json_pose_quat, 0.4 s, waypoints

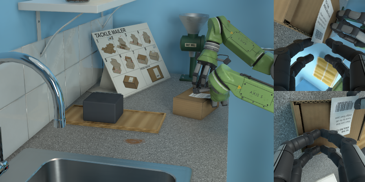R 463 -143 80, 13 39 -91, 13 91 40, 0, tips 19 -4 144, 18 7 148, -18 7 147, -18 -4 146. L 381 -64 85, 25 -85 -47, 31 -39 86, 21, tips 19 19 147, 18 -19 146, -18 -19 147, -18 19 147. Base. Camera 103 1332 532, 38 -88 -30, -92 -40 1
{"right": {"position": [0.463, -0.143, 0.080], "rotation": [0.049, 0.077, 0.975, 0.203], "gripper": 0.000, "thumb": [0.019, -0.004, 0.144], "index": [0.018, 0.007, 0.148], "middle": [-0.018, 0.007, 0.147], "ring": [-0.018, -0.004, 0.146]}, "left": {"position": [0.381, -0.064, 0.085], "rotation": [0.513, 0.834, 0.202, 0.023], "gripper": 0.021, "thumb": [0.019, 0.019, 0.147], "index": [0.018, -0.019, 0.146], "middle": [-0.018, -0.019, 0.147], "ring": [-0.018, 0.019, 0.147]}, "base": [0.000, 0.000, 0.000]}

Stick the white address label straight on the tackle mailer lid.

{"right": {"position": [0.463, -0.143, 0.077], "rotation": [0.048, 0.078, 0.975, 0.203], "thumb": [0.018, 0.008, 0.138], "index": [0.018, -0.019, 0.133], "middle": [-0.018, -0.018, 0.133], "ring": [-0.018, 0.018, 0.133]}, "left": {"position": [0.385, -0.065, 0.096], "rotation": [0.512, 0.834, 0.202, 0.023], "gripper": 0.022, "thumb": [0.019, 0.018, 0.147], "ring": [-0.018, 0.018, 0.146]}}
